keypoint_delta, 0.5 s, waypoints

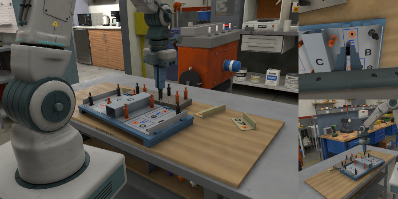R 26 249 816, 0 100 1, 70 1 -72, 8. Camera 1254, -2 35 94, 100 5 0

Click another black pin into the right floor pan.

R462505373504500493493500504
